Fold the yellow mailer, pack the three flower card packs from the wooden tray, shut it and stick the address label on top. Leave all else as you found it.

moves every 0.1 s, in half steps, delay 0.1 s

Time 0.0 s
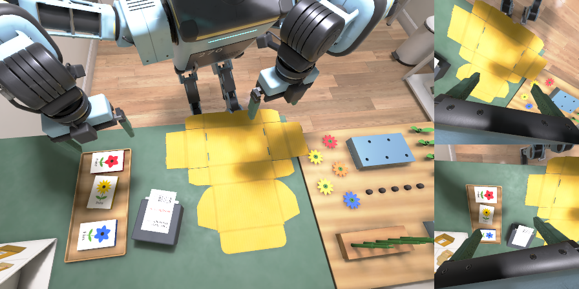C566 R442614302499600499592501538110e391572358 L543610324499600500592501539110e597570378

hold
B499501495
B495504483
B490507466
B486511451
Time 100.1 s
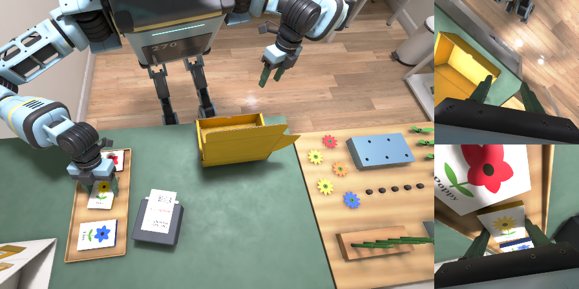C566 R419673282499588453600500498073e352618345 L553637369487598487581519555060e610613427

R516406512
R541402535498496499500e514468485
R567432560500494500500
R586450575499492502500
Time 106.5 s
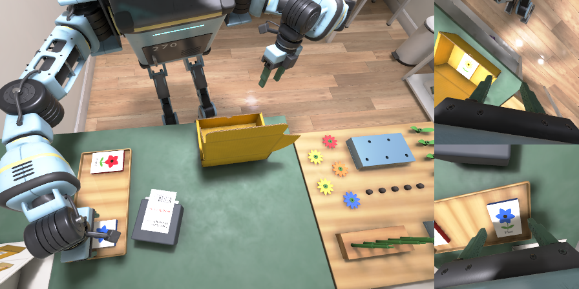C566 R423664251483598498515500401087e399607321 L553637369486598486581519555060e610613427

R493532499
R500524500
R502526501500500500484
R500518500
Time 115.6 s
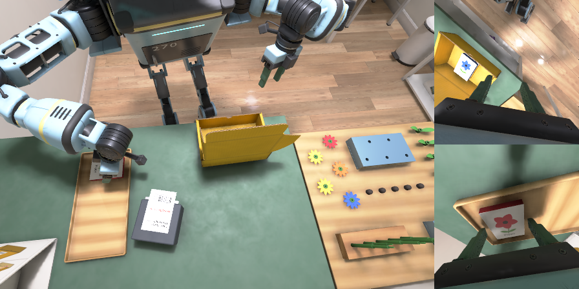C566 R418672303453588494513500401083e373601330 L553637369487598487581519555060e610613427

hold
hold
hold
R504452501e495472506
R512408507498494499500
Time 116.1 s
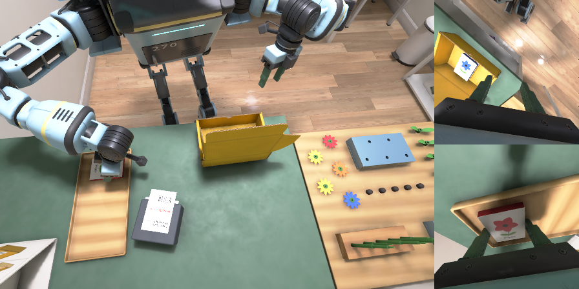C566 R418673303453588494513501401073e374602330 L553637369487598487581519555060e610613427

R535406520498472499500
R560434531500450500500
R577452537502438501500
R584462542502436501500e547468488
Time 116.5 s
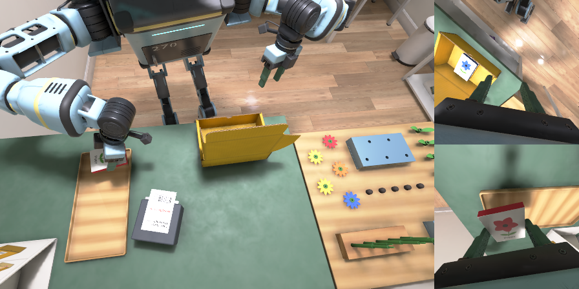C566 R427655308456588482538500407073e375594330 L553637369487598487581519555060e610613427

R584468545501434498500e547468491
R586472546501434498500e552470492
R588480546501434498500e553476490
R591488545501434498500e559484490
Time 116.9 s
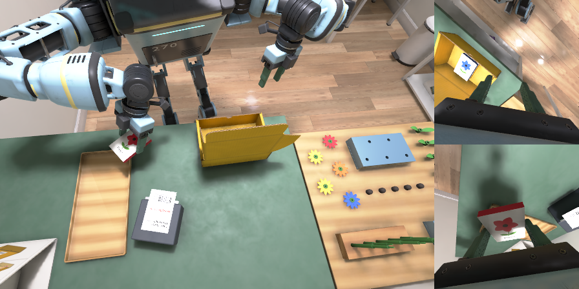C566 R446648317470588464577500436073e385587328 L553637369487598487581519555060e610613427

R591496545500434500500e559486490
R590504547501436498500e562492492
R591508545501436498500
R593510547501436498500
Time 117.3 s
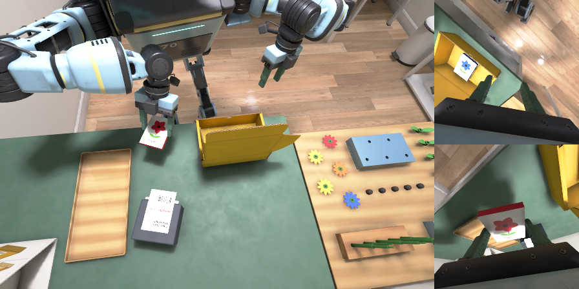C566 R466648327490588454598500480073e399584326 L553637369487598487581519555060e610613427

R599512542501446498500
R607510535501462498500e590502501
R619508526500480500500
R623506517
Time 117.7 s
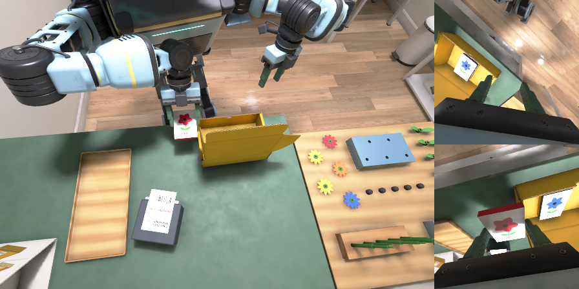C566 R488650336507588454599500515073e415585325 L552637369487598487581519555060e610613427

R624508500
R616510478
R602520460
R581532451
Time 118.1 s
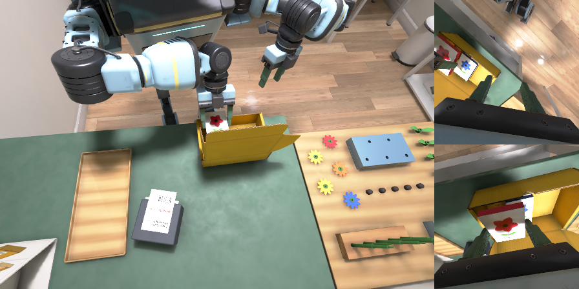C566 R513652334507588454599501516073e438588329 L553637369487598487581519555060e610613427

R547552458
R516562472500502497500
R501554486
R498538493501500498514
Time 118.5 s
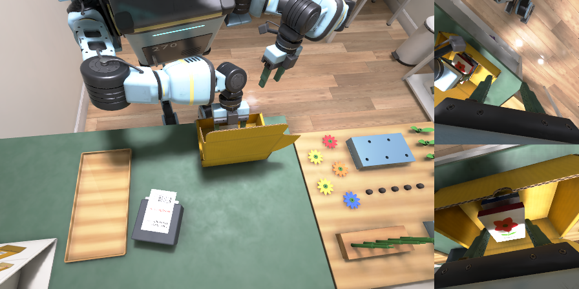C566 R522663327507588454599501516073e446596330 L553637369487598487581519555060e610613427

R498518499
R498506499
hold
R499492502 L503502492499500502483
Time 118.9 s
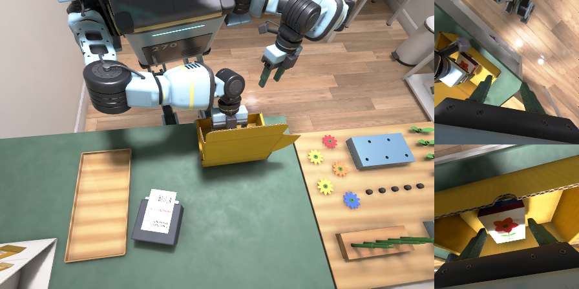C566 R522667327508589454599500516087e446599330 L553637369487598487581519555060e610613427

R495450509 L521510456490494503500
R489410517500500500481e485440506 L539520417481490505472
R462426516504500501500 L548526398477488507500
R431468510510500503461 L552526394475486509480
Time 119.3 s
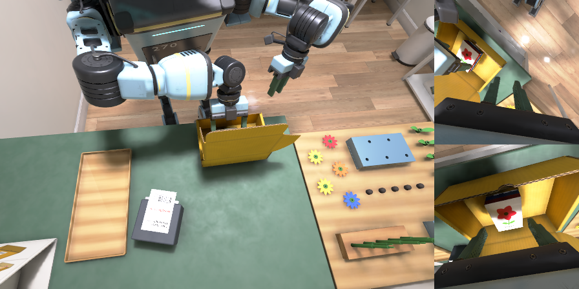C566 R520654329508588454599500516079e445592330 L558640357484596477578526557025e610616427

R414498504513500503500 L552526391475486509500
R412504503513500503476 L552524391475486509489
R421512504513502503500 L545518393486484515500e488512463
R436522504510502503500 L539512394500484520500e477510434
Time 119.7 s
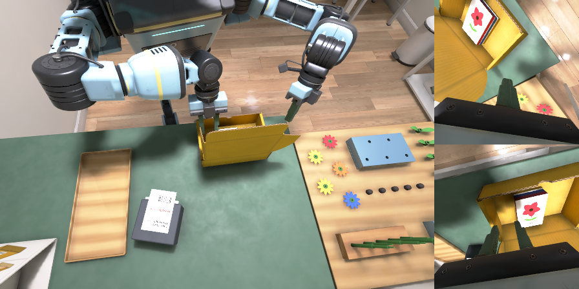C566 R502653330506592462599500516033e429589326 L569645334481590461569541559000e609621424

R463538502506500502500 L530504396512484524500e466506413
R487548500 L522502406519484528500e458498407
R500542500502500501474 L514500430517486521500
L504500468510492510500
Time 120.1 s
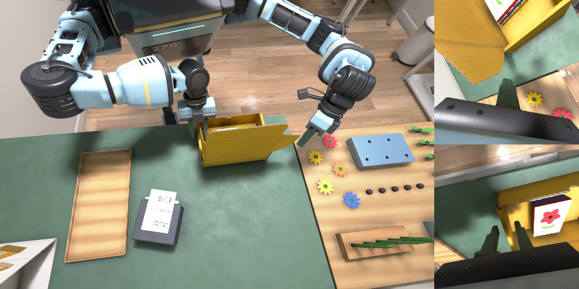C566 R496661331505594466599500516026e422593323 L575647314469589466554546571000e602622408

R502504501
L500498500
hold
R500500500500500500497
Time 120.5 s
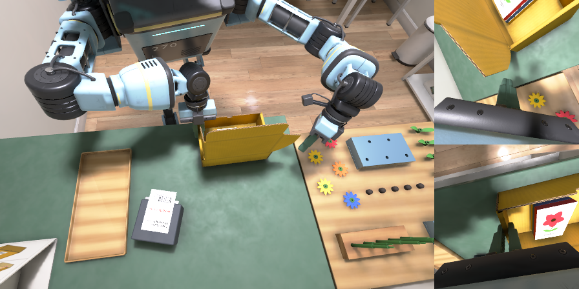C566 R496663331505594466599500516009e422595323 L575646312468589468551545573000e600621403

hold
hold
R500502500 L470502497497502508500
R500506500 L443504499496504515500
R500510500 L442506523495502509500
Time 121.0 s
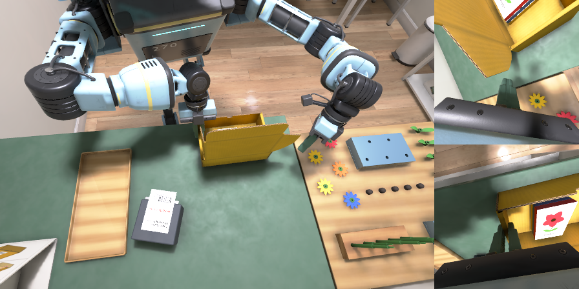C566 R496663331505594466599500516008e422595323 L573647311466588467551547573000e600622403

R500512500 L458504551494498498500
L458506561489496491500
L451506553487496487500
L443504537488494480500
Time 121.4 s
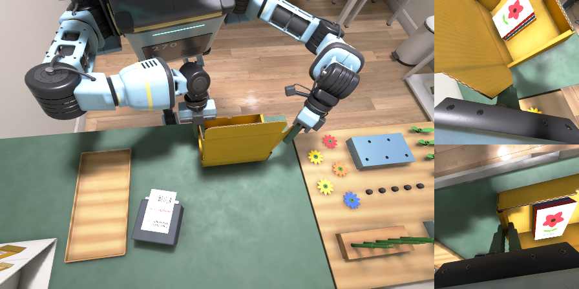C566 R496663331505594466599500515008e422595323 L563647320465586462550551570000e603625411

L437502519487492475500
L434500497486492472500
R500514500 L439500478488492470500
L449500458489492471500
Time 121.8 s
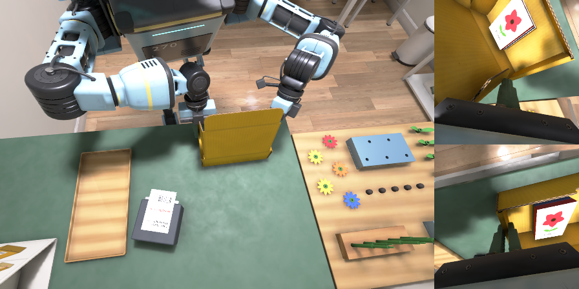C566 R496663331505594466599500516008e422595323 L551648325483586452555549568000e603625410

L462500448492494478500
L477500462494498488500
L496500489500500497500
L524500528506504512500
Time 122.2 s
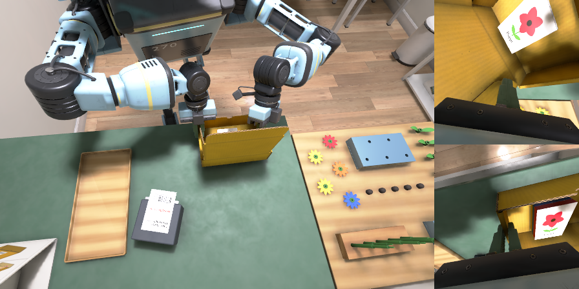C566 R496663331505594466599500515008e423595323 L542648317499585447559543568000e596624398

L549498558509506527510
L567482564512498540500
L568460555513486545517
L547434547513472545500e531474567
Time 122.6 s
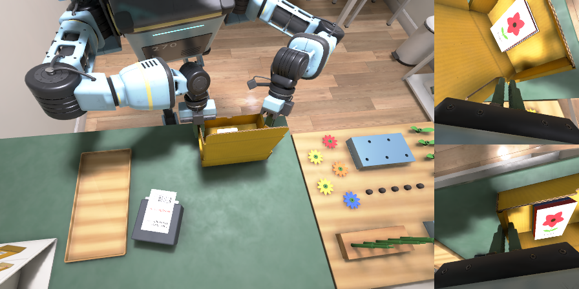C566 R496663331505594466599500515008e422595323 L550646326484586452552549570010e604624411

L519412540510462543511
L475400526505458539500
L437398509501456534511
L416402494500458530500
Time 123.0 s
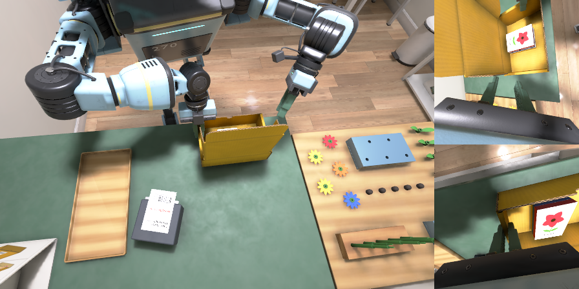C566 R496663331505594466599500515008e422595323 L554628335469581451515555582035e608619420

L412412480499466527504
L409430455497484518500
L412450437495500506500
L443476453
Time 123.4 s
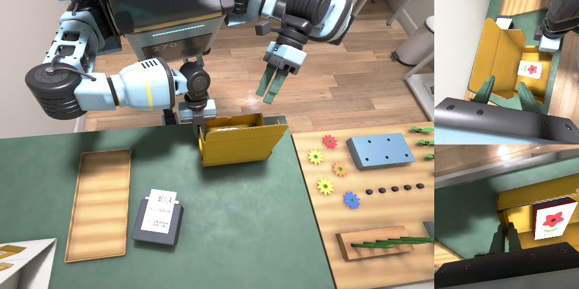C566 R496663331505594466599500515008e422595323 L536609330467575443486556582050e602611405

L481494482
hold
hold
hold
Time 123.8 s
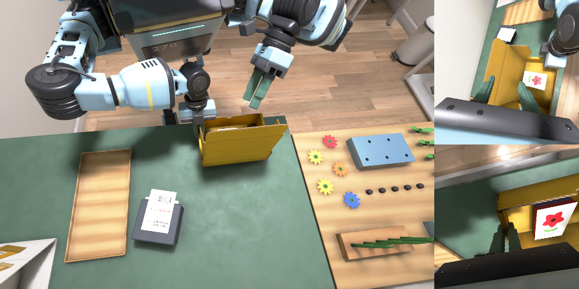C566 R496663331505594466599500515008e422595323 L528606325466574443488557581050e596609397

hold
hold
L502500497
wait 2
L501502498
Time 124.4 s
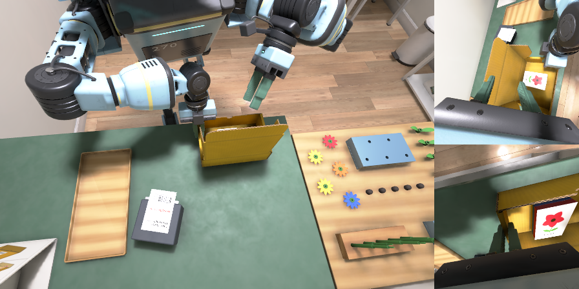C566 R496663331505594466599500515008e423595323 L528606325466574443488557581050e597609397

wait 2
L509502446e486496482
L513508399498502499500e469496461
L507530406493502499500
L499550446484500498491
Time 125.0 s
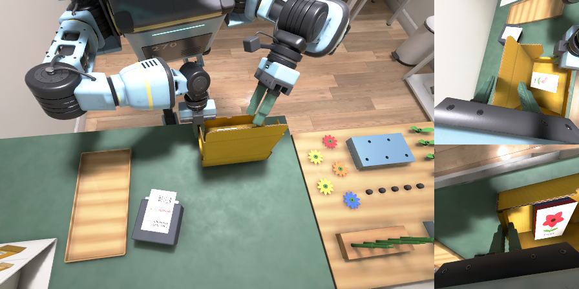C566 R496663331505594466599500515008e423595323 L530607312466574442489558581050e593608393

L497560478474500495500
L496562489465500496494
L498560486460500497500
L501568476459500494520
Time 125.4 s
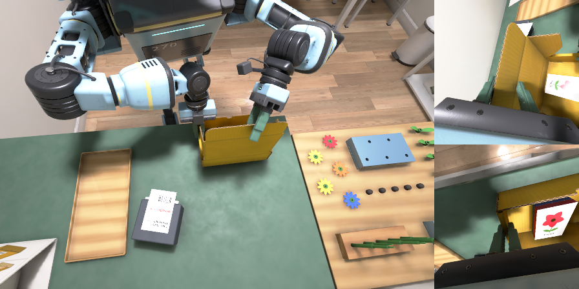C566 R496663331505594466599500515008e423595323 L529617307467560427490575566046e595618395

L503580460469500494500
L506580454475502496527
L505582458484500498500
L502576474492500501500
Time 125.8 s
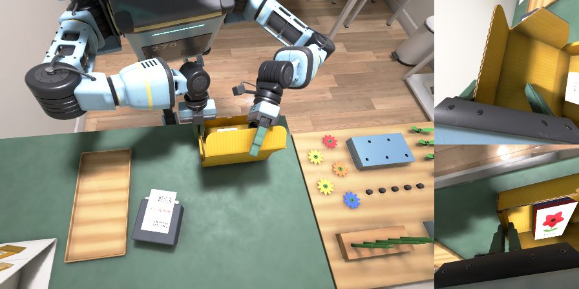C566 R496663331505594466599500515008e423595323 L530631300469543415494588547090e596630401

L502558491
L504542501
L506544499
L504536501504498498487
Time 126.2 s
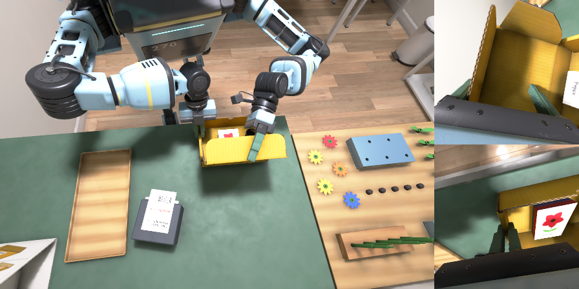C566 R496663331505594465599499514009e423595323 L529636300468539414493590543099e596637403

L503496515511498499500
R497512500502496501518 L499458537522498502476e514450495
R497506500 L497424559532498504500
R497492500502498501517 L497410569542498505477
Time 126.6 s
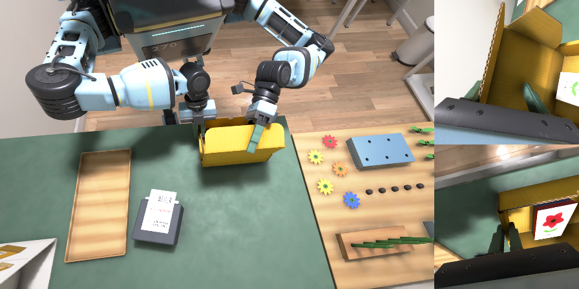C566 R496664331505594466599500515018e423595323 L529629305469546417493586551067e597632403

R496454499504502495500 L489410567553496503500
R491434495507510488489 L475416552560494501489
R475452483516526469500 L459428511560492498500
R464480472524540453481 L449442468554492496500
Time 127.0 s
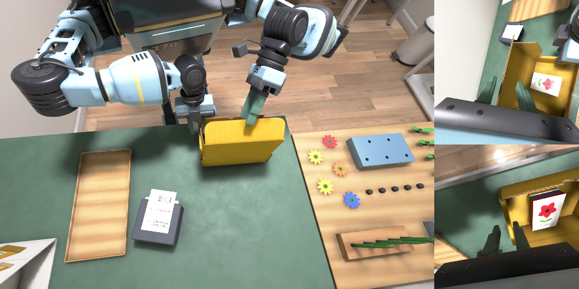C566 R495654330510595469599493509020e418592323 L526611317470574439489560579042e595613395

R460496467528544448500 L452468435542494495500
R465496470526542450500e376544510 L462492418529496495500
R475496468528544451493e387544519 L474520426522496497500
R484500455532546452500e406548523 L476548456518498499500
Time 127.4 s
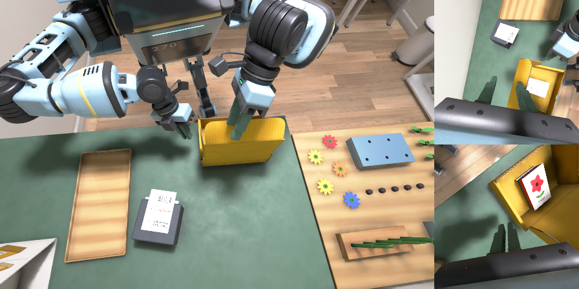C566 R486652324538590480587458474000e392600323 L516606303475589462487536593042e574597378

R498508438541550453500e426556521 L478560496517500501500
R515518425549550457500e462554513 L484542541518500503500
R528526421555548459500e485556506 L490528571519498502500
R534522417555548459500e498548503 L490514581518498503500
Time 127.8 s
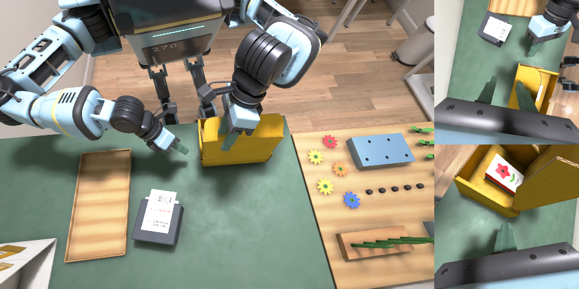C566 R487655310561578490553449432000e377611327 L512615306474593475487522597042e568600373

R539528434551544464500e514550498 L491520577516500502500
R552530459541534473500 L491524567512502501500
R561532489530522480500 L493526555509500502503
R570534511525514487500 L494532546507500501500
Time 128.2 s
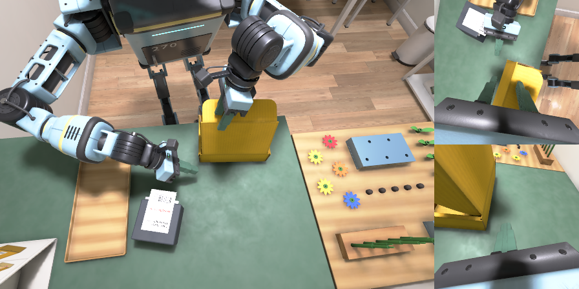C566 R496660298576565494520468407000e380621327 L510619321473595484486513598043e574603376

R561530517520510490500 L493532542504500501500
R533516510 L492534539504500501500
L493528532
L495516516
